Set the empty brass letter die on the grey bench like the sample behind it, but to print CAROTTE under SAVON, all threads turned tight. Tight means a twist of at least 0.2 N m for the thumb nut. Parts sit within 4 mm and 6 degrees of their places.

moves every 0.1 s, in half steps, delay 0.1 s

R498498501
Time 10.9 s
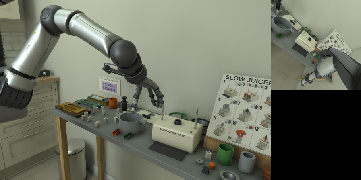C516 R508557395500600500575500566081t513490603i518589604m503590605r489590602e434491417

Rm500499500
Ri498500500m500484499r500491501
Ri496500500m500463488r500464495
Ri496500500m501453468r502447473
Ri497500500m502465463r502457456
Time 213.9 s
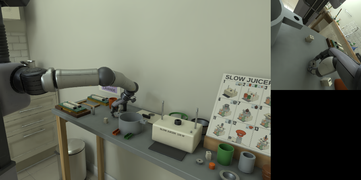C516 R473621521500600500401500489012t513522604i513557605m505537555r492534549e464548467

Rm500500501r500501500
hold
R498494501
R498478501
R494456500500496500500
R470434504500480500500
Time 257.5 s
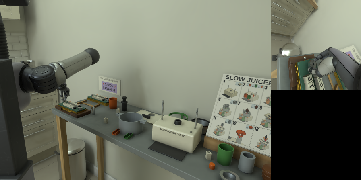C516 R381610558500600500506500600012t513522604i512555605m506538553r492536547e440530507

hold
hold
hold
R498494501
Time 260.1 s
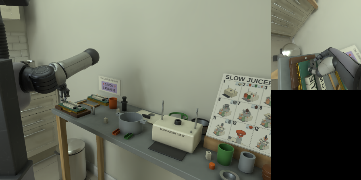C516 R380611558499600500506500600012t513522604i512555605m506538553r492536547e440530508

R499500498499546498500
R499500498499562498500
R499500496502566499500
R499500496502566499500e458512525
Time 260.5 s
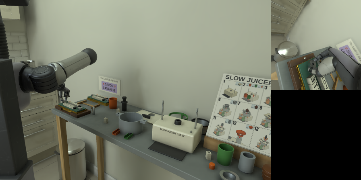C516 R380611558500600500532500595012t512522604i512555605m506538553r492536547e433531512

R499500496500562500500t501508498i501492498
R499500496500544500500t500503499i500497499
Rt500499500i500501500
R509500489t500499500
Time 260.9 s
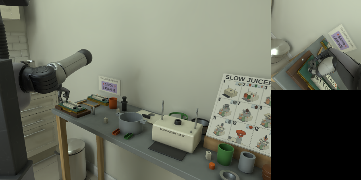C516 R380611558500600500561500579012t512522604i512556605m506538553r492536547e428532514

R520500483
R523498494
R515498512i500501500
R494498527i500501500m500499504r500499504
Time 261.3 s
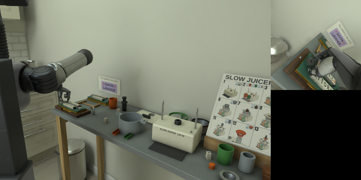C516 R384611557500600500562500578013t512521604i512557605m506538553r492536547e431532513

R474500530m500500505r500498505
R460498526t502503500m500500505r500499504
R455498517t507505500m500500502r500500502
R463498496t509508500m500500502r500500501
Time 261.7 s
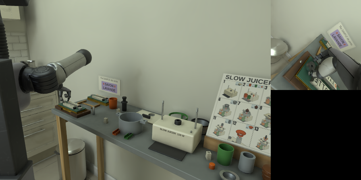C516 R380611561500600500562500579020t507515604i512558605m506537558r492534552e425532515

R478500472t506507500e492500503
R502498457t501501500m500500502r500500502e515500495
R523498461t498499500m500500503r500500502
R537500471
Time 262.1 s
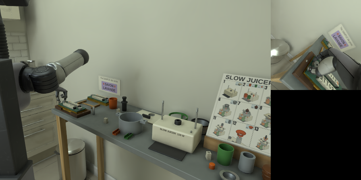C516 R377611558500600501562499579014t514522604i513561606m506537560r492534553e426532515

R542500480i499494499
R532498502i500491499
R517498526i500493499
R494500540i500499500r500500501
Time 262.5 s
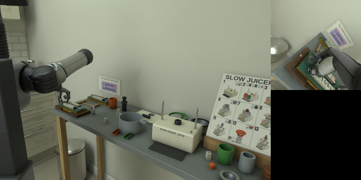C516 R383611556500600501562500579013t512521604i513557605m506537561r492534554e431532513

R474500536i500501500
R463498527t503503500
R457498517t508506500i500501500e467510515
R465500495t508509500
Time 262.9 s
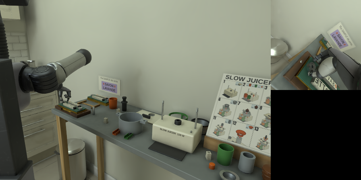C516 R380611561500600500562500579019t509515605i513557605m506537562r492534555e425532515

R480500471
R503498459t500501500m500500501
R523496461
R537498471
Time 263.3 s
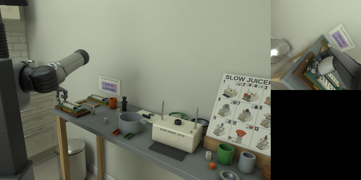C516 R377611558500600501562499579014t514522605i513560606m506537562r492534555e426532515

R541500478t499499500i499494499
R532498500i499492499
R517498526i500494499
R494500540i500499500
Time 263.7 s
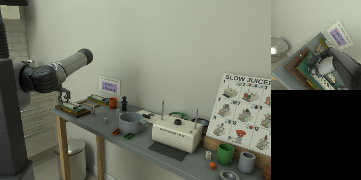C516 R383611556500600501562500579013t513521605i512557605m506537562r492534555e431531513

R475500538e473510513
R461498528i500501500e466516518
R458500518t507506500e465512516
R465500495t507509499
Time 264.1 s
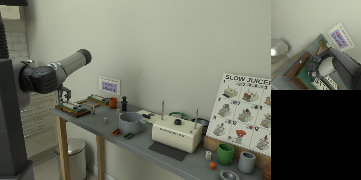C516 R380611561500600500562500579020t509515605i513557605m506537562r492534555e426533516

R480500471
R501496458t500501500
R523496461
R537500471i500499500
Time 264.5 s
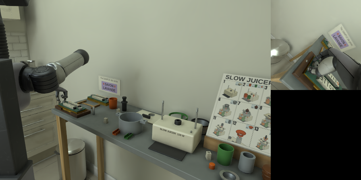C516 R377611558500600501562499579014t514522604i513560606m506537563r492534555e426532515

R542500475
R528498482i499492499
Ri500493499
Ri500498500
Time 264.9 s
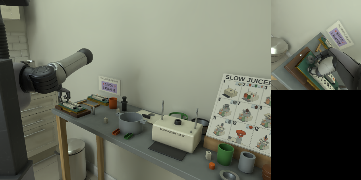C516 R383611554500600501562500579013t513521605i512557605m506537563r492534555e431531513

Ri500501500
hold
R501498502
R503498516
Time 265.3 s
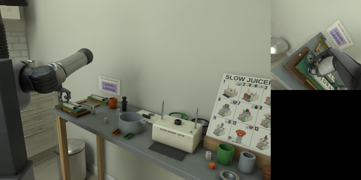C516 R383612554500600500562500579013t513521605i513557605m506537563r492534555e431531513

R505498532e499508503
R492500539e486510509
R474500536e473512515
R461498528
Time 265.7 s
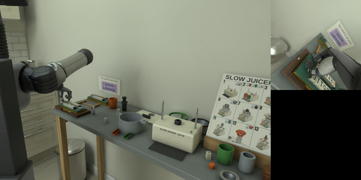C516 R383612559500600500562500579018t508517605i513558605m506537563r492534555e429532514

R458500518t506507499
R466500494t507509499
R479500469t503505499
R502496457t500501500
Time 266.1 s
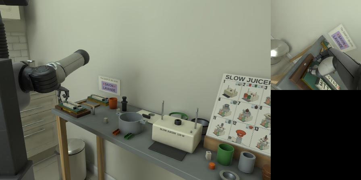C516 R377612561500600500562500579013t513522604i513558605m506537563r492534555e424532516

R523498461t499499500
R537500471
R541500478i499494499e537498483
R532498500i500492499e526504489
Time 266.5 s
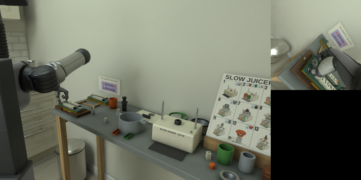C516 R380612556500600501562500579016t513521604i513563606m506537563r492534555e429531514

R517498526i500493499e511506496
R494500540i500499500e488510508
R475500538
R461498528
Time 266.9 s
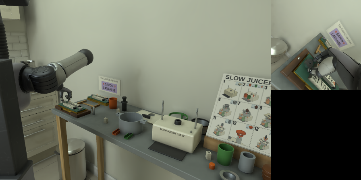C516 R383612559500600500562500579017t508517604i513556605m506537563r492534555e429532514

R458498518t507506500i500501500
R465500495t507509500
R480500471t503505500
R502498457t500501500
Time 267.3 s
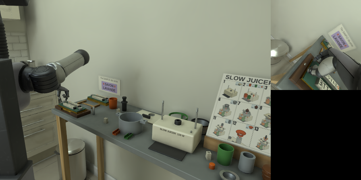C516 R377612561500600500562500579013t514521604i513557605m506537563r492534555e424532516

R523496461t499499500
R537498471
R541500478i499494499
R532498500i499492499e526504489
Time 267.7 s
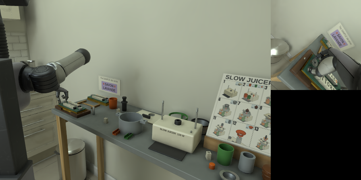C516 R380612556500600501562500579016t513521604i513563606m506537563r492534555e429531514

R517498526i500493499e512512498
R494500540i500499500e490510508
R475500538e471506514
R461500528e461506517
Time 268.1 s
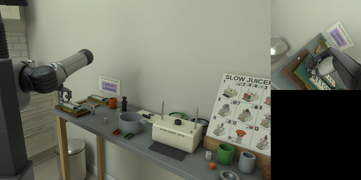C516 R383611559500600500562500579017t508517605i513556605m506537563r492534555e429532514

R458500518t506507500
R466500494t507509499i500501500
R480500471t503505499
R502496457t500501500
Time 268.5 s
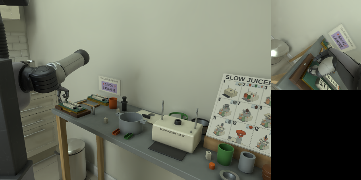C516 R377612561500600500562500579013t514522604i513557605m506537563r492534555e424532516

R523496461t499499500
R537498471
R541500478i499494499
R532498500i499492499
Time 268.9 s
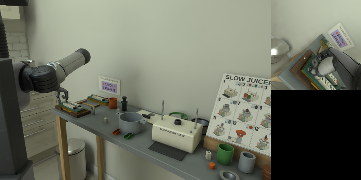C516 R381612556500600501562500579016t513522604i513563606m506537563r492534555e429531514

R517498526i500493499e509506497
R494500540i500499500e490512508
R475500538
R461498528
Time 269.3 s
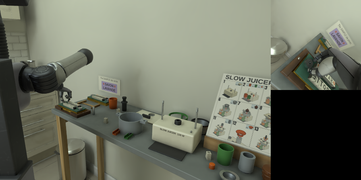C516 R383612559500600500562500579017t508517604i513556605m506537563r492534555e429532514

R458500518t507506500
R465500495t507509500
R480500471
R502498457t500501500
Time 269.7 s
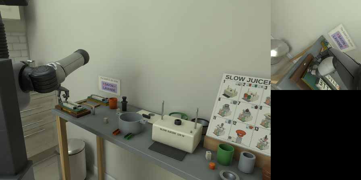C516 R377612561500600500562500579013t514522604i513557605m506537563r492534555e424532516

R523498461t499499500
R537500471i500499500e539500485
R540500476t499499500
R528498482i499492499
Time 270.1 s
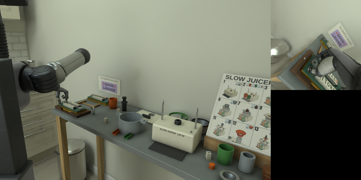C516 R380612556500600501562500579016t513521604i513563606m506537563r492534555e430531514

Ri500493499
Ri500498500
Ri500501500
hold
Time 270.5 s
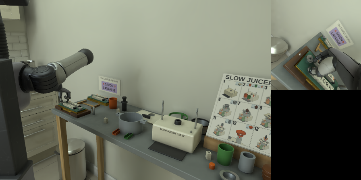C516 R383612554500600500562500579013t513521604i513556605m506537563r492534555e431531513

R501498502
R503498516
R505498532
R490500539
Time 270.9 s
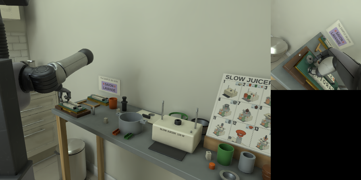C516 R384611556500600500562500579014t513521604i512558605m506537563r492534555e431531513

R474500536
R461498528
R458498518t507506500
R465500495t508509499
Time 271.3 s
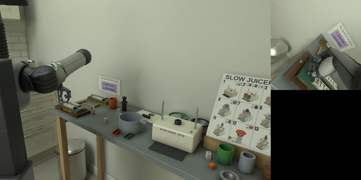C516 R380611561500600500562500579020t509515605i512558605m506537563r492534555e425532516

R480500471t504506499
R502498457t500501500e517500494
R522496459
R535498471
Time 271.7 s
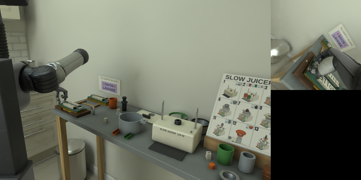C516 R377611558500600501562499579014t514522604i513561606m506537563r492534555e426532515

R542500480t499499500i499494499
R532498502i499491499
R517498526i500493499
R494500540i501499500
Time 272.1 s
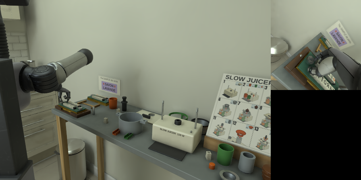C516 R383611556500600501562500579013t513521604i512557605m506537563r492534555e431531513

R474500536i500501500
R461498528
R457498517t507507500
R466500494t507509500
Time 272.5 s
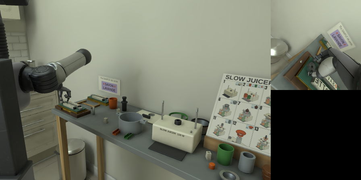C516 R380611561500600500562500579019t509515605i513557605m506537563r492534555e425532516

R480500471e494502502
R502498457t500501500
R523498461t499499500
R537498471i500499500
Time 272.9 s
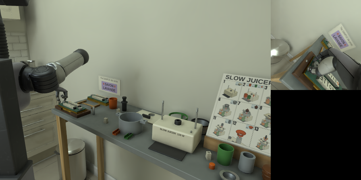C516 R377611558500600501562499579014t514522605i513560606m506537563r492534555e426532515

R541500478t499499500i499494499
R532498500i500492499
R517498526i500494499
R494498540i500499500
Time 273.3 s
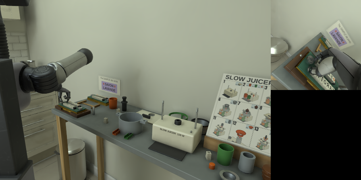C516 R383611556500600501562500579013t513521605i513557605m506537563r492534555e430531513

R475500538
R461498528e466514518
R457498517t507506499i500501500
R465500495t508509499
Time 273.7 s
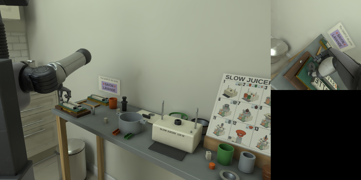C516 R380611561500600500562500579019t509515605i513557605m506537563r492534555e426532515

R480500471t504506499
R501498458t500501500
R523498461
R537500471
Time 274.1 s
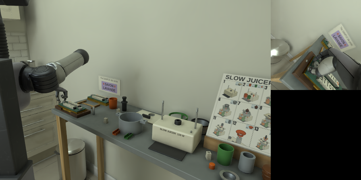C516 R377611558500600501562499579014t514522604i513561606m506537563r492534555e426531515

R542500480i499494499
R532498502t499499500i499491499
R517498526
R494500540i500499500
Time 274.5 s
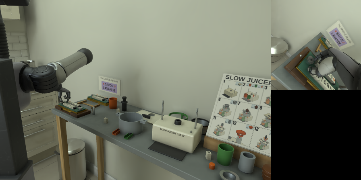C516 R383611556500600501562500579013t513522604i512557605m506537563r492534555e430531513

R474500536
R461498528t503503500i500501500e465510516
R457498517t507506500e467512515
R465500495t508509500
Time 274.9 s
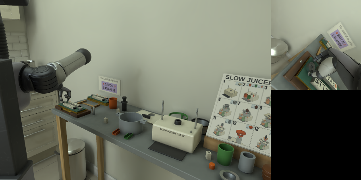C516 R380611561500600500562500579019t509515605i513557605m506537563r492534555e425532515

R480500471t504506500
R502498457t500501500
R523496461
R537498471i500499500
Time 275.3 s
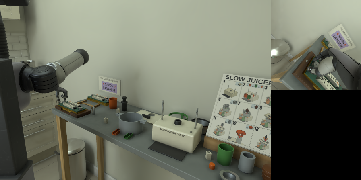C516 R377611558500600501562499579014t514522604i513560606m506537563r492534555e426531515

R540500476t499499500
R528498482i499492499
Ri500493499
Ri500498500
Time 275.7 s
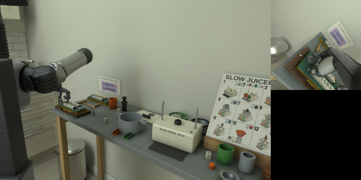C516 R383611554500600501562500579013t513521604i512557605m506537563r492534555e430530513

Ri500501500
hold
R501498502
R503498516
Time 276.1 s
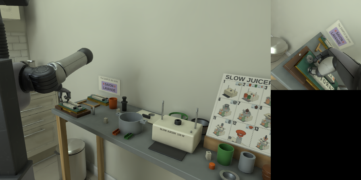C516 R383612554500600500562500579013t513521604i512557605m506537563r492534555e430530513

R505500532
R492500539e486512509
R474500536
R461498528
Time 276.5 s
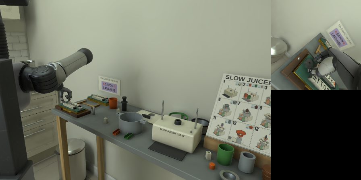C516 R383612559500600500562500579018t508517605i512558605m506537563r492534555e429532514

R458498518t507506500
R465500495t508509499
R479500469t504506499
R502498457t500501500
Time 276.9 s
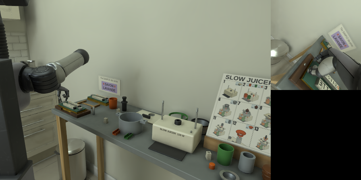C516 R377612561500600500562500579013t514521604i512558605m506537563r492534555e424532516

R523496461
R535498471e537498485
R541500478i499494499
R532500500i500492499
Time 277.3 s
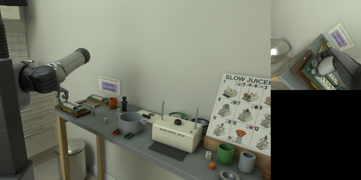C516 R380611556500600501562500579016t513521604i512563606m506537563r492534555e429531514

R519498525i500493499
R494500540i500499500
R475500538
R461498528
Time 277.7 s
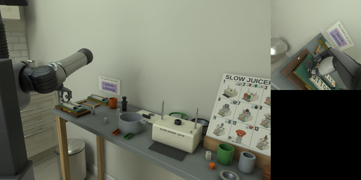C516 R383612559500600500562500579017t508517605i512556605m506537563r492534555e428531514

R458498518t507506500
R465500495t507509499
R478500472e492502503
R502498457t500501500e515500495
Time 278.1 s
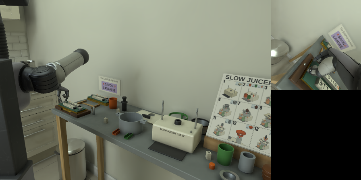C516 R377612561500600500562500579013t514522604i513557605m506537563r492534555e424532516

R523496461
R537498471i500499500
R541500478t499499500
R532498500i499492499
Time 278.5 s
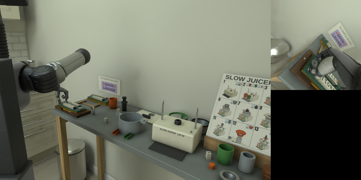C516 R380612556500600501562500579016t513521605i513563606m506537563r492534555e429531514

R517498526i500493499
R494500540i500498500
R475500538i500501500
R461500528
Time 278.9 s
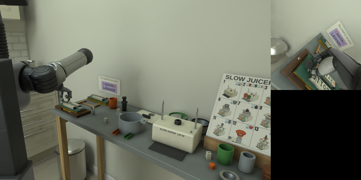C516 R383611559500600500562500579017t508517605i513556605m506537563r492534555e428531514

R457500517t507507500
R466500494t507509499e480508509
R480498471
R502498457t500501500
